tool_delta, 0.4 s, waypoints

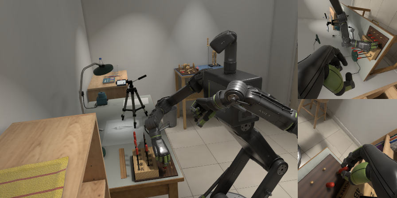R 21 768 1081, 0 100 2, 36 2 -93, 3, tips 15 37 124, 25 55 126, 6 54 126, -10 41 57, -22 41 52. L 148 436 862, -67 74 -4, 4 -2 -100, 10, tips 18 -29 106, 18 -64 108, 7 -44 74, -10 -40 66, -21 -39 60. Base. Camera 837, -3 34 94, 100 8 0

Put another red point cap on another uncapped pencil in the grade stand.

R492485428499502487497t501513495i498493498m500493497r500502498l500500500 L500500500500500500501t500500500i500500500m500501500r500500500l500500500 B500500500
